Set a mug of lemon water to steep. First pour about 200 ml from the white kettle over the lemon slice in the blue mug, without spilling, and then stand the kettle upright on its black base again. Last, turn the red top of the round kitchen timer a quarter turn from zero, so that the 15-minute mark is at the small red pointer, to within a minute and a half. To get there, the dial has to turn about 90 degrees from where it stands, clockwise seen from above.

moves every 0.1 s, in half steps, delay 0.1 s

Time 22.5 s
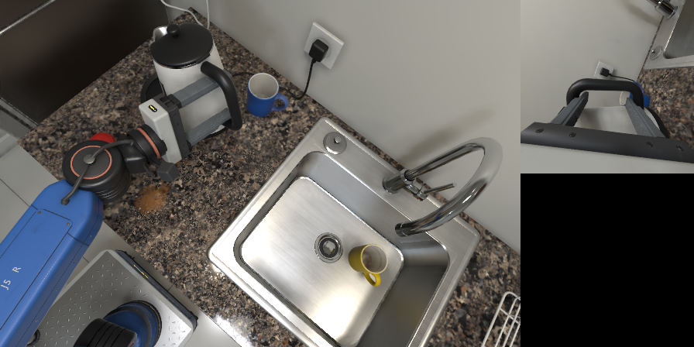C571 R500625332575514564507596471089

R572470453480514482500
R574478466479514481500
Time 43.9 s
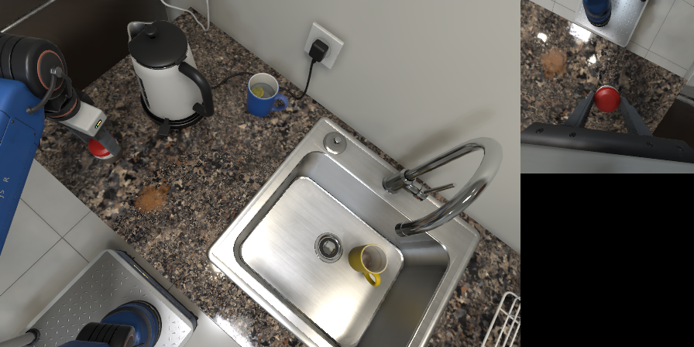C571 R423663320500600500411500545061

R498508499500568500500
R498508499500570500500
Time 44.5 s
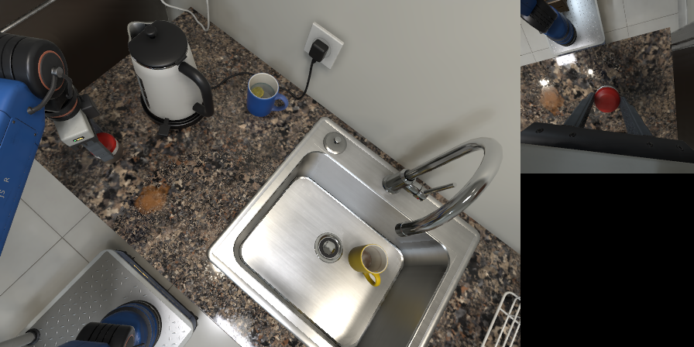C571 R423663320500600500460500592061

R498508499498572499500
R498508499498570499500
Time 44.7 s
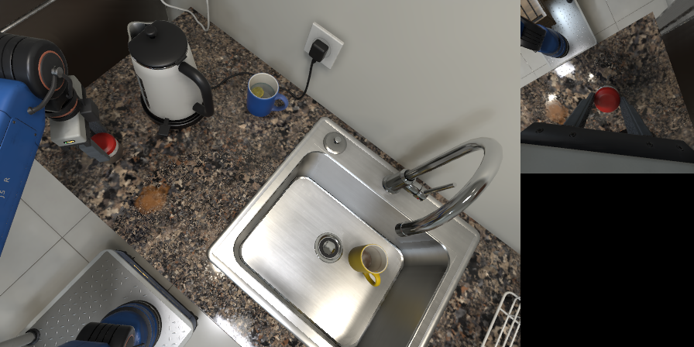C571 R423663320500600500484500599061

R499508497498566499500
R499508497498556499500
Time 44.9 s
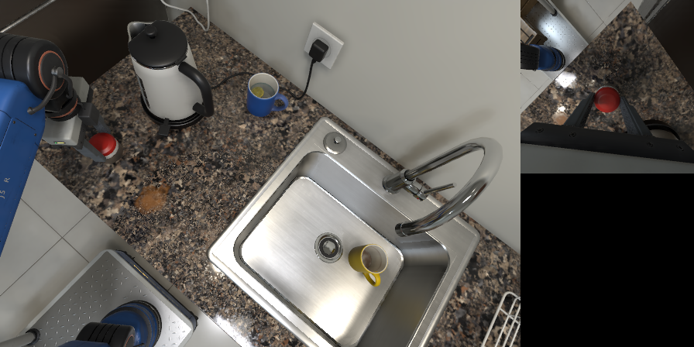C571 R423663320500600500508500600061

R498508499498542499500
R498508499498526499500
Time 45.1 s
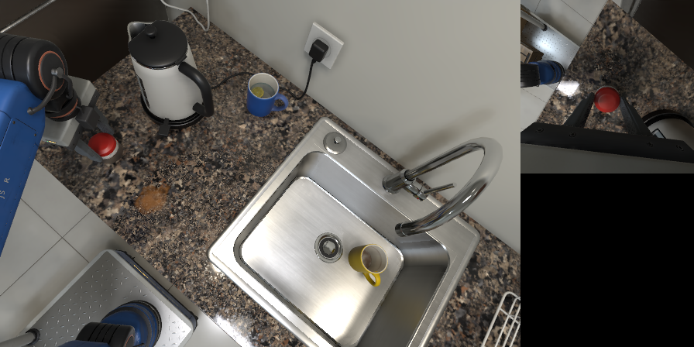C571 R423663320500600501528500596061

hold
hold
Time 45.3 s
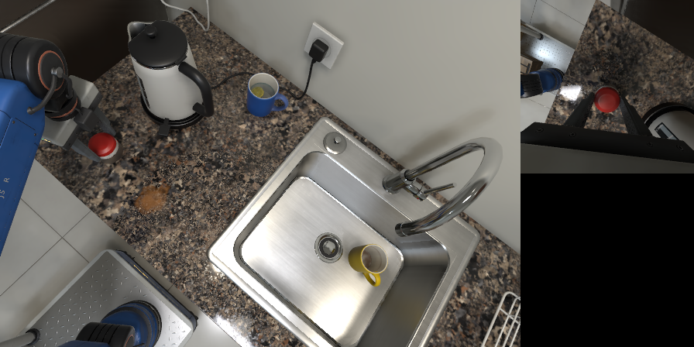C571 R423663320500600500537500593061

hold
R498508499500500500529
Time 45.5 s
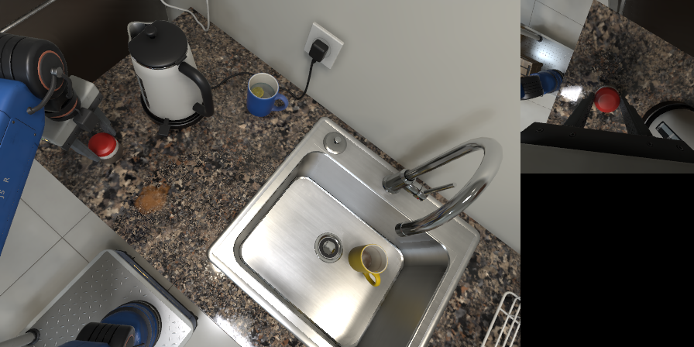C571 R423663320500600500539500592061

hold
hold
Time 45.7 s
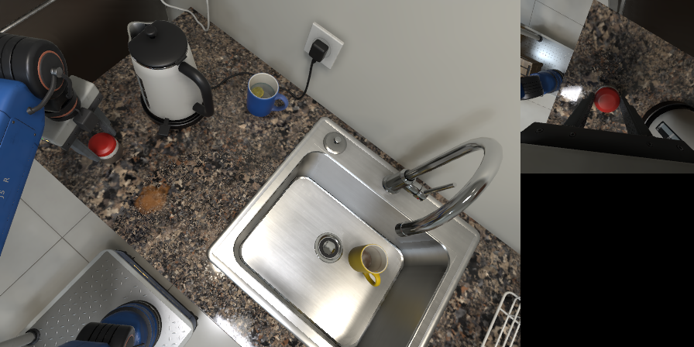C571 R423663320500600501538499592061

hold
R499502497
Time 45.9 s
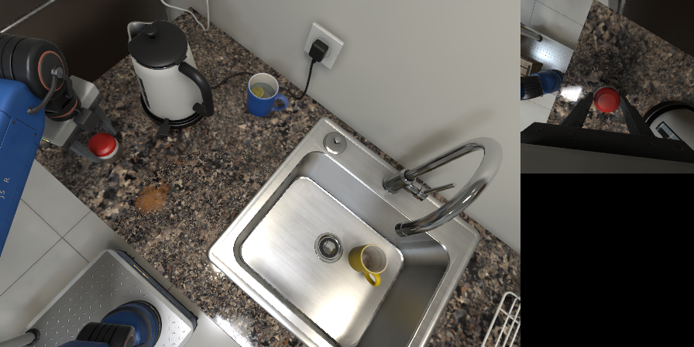C571 R423664320500600500538500592082

hold
R498492499
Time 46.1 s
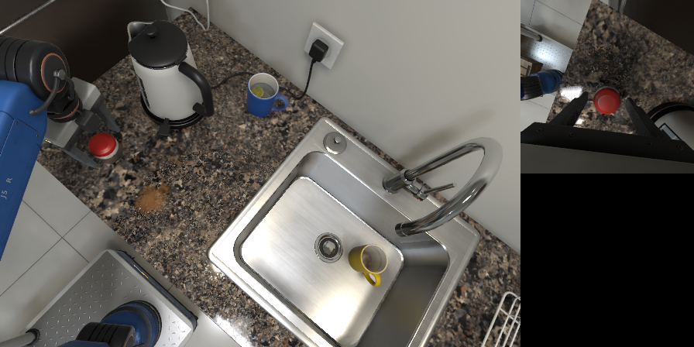C571 R423665320500600500538500592090

R498486499
R498474499
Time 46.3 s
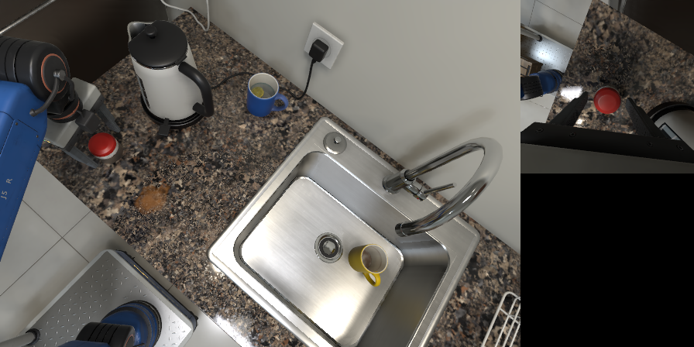C571 R424664320500600500539500592090

R498462499
R497448496503500499500
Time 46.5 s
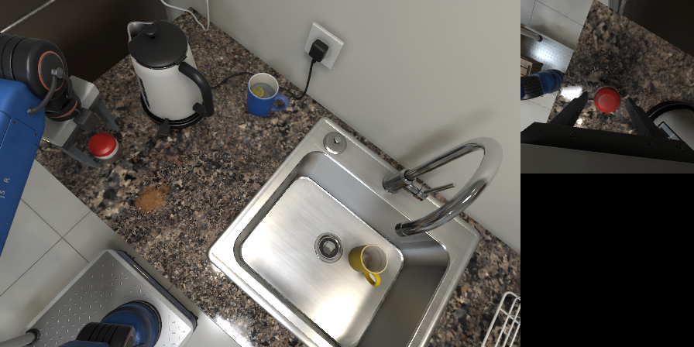C571 R423663320500600500539500592090

R499438493507500499500
R498432487515500497500
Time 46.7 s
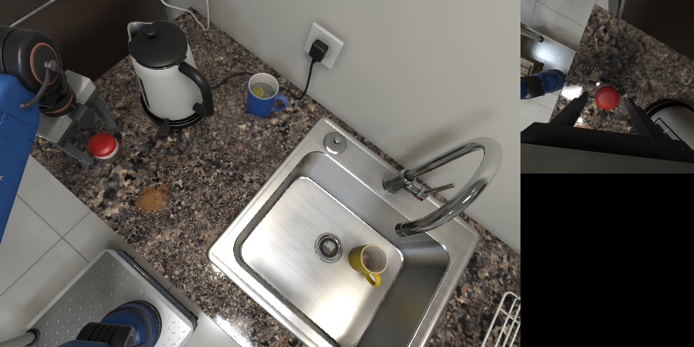C571 R423658320500600501539499592090

R495430484523500497500
R494428478528500495500
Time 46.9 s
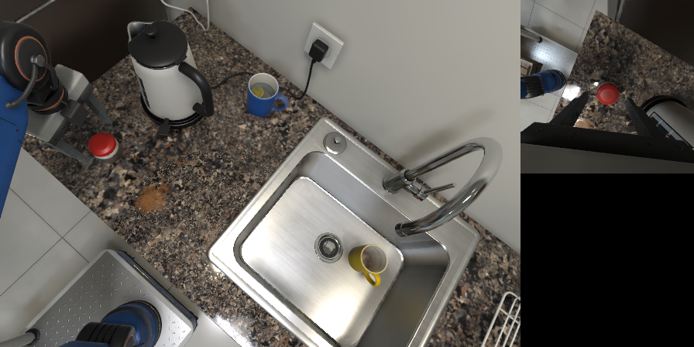C571 R424652319501600505539495592090

R495428476531500494500
R495432476531500494500
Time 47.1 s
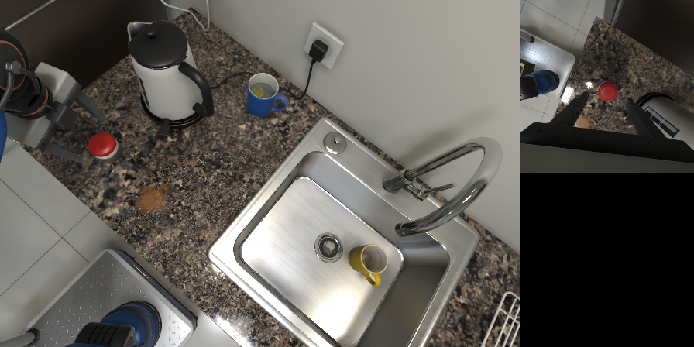C571 R423645317502599515538486591090

R497438477528500495500
R496450482523500497500
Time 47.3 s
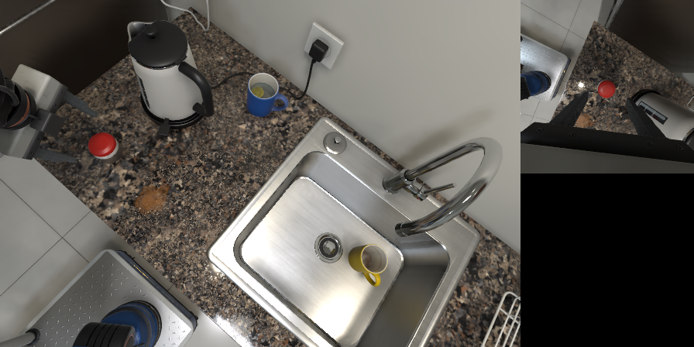C571 R423638314504597525538475589090

R495464488515500497500
R497480494510500499500
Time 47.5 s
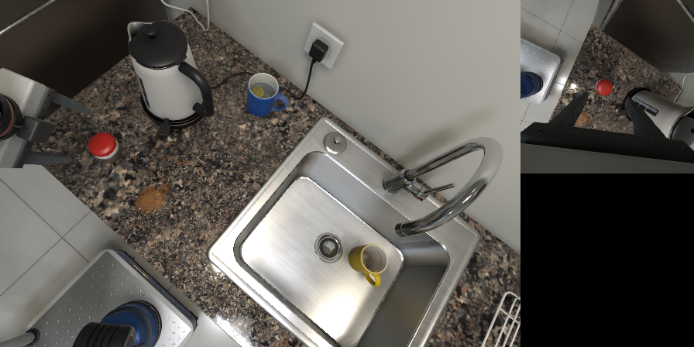C571 R423633312505594533538467587090

R497490496
hold
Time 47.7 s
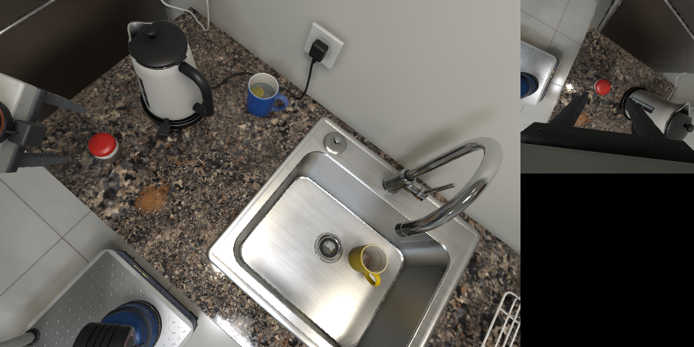C571 R422630312505593537537464585090

hold
hold
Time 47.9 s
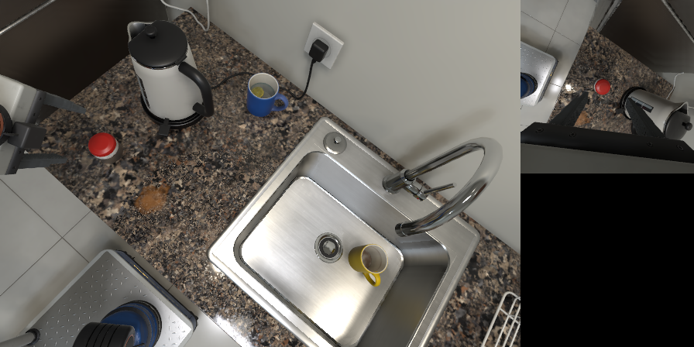C571 R422630312505593537538463585090

hold
hold
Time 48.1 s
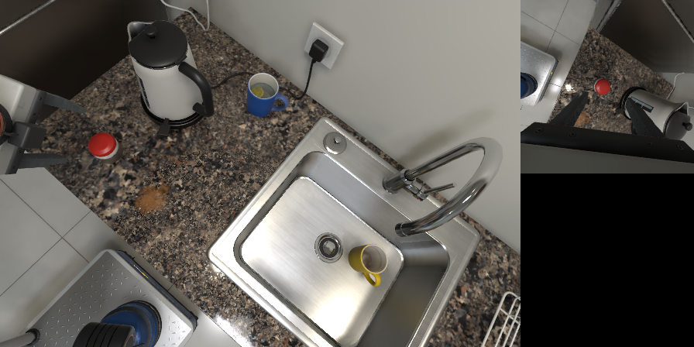C571 R422630312505593537538464585090

hold
hold
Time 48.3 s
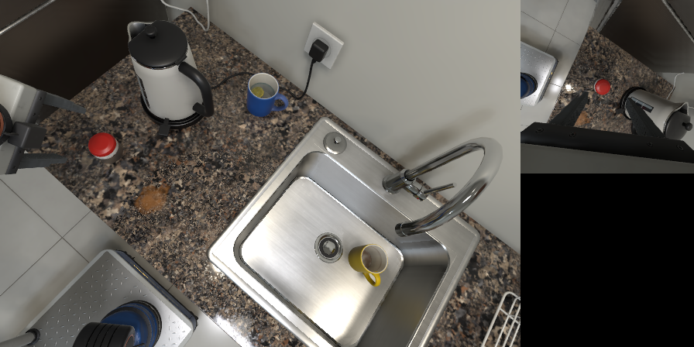C571 R422630312505593537538464585090

hold
hold
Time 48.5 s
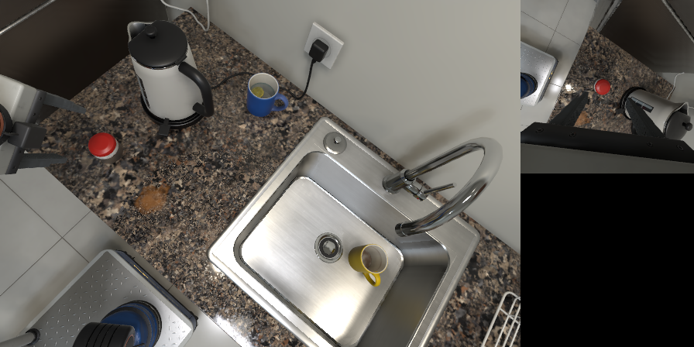C571 R422630312505593537538464585090

hold
hold
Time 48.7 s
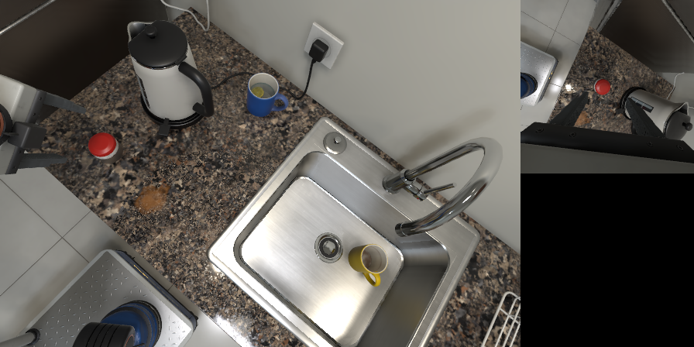C571 R422630312505593537538464585090

hold
hold
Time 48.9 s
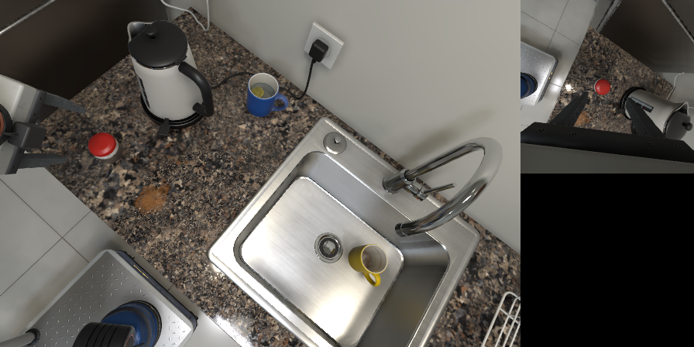C571 R422630312505593537538464585090

hold
hold
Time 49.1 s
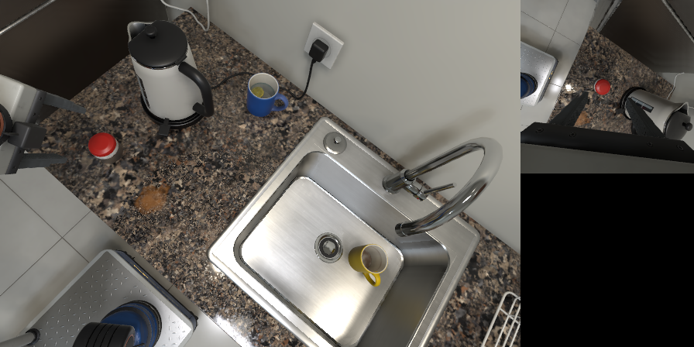C571 R422630312505593537538464585090

hold
hold
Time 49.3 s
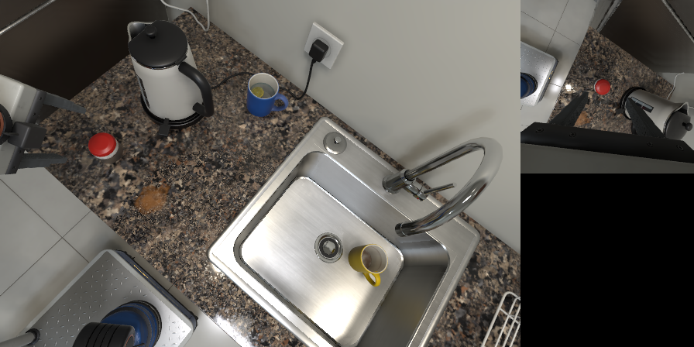C571 R422630312505593537538464585090

done
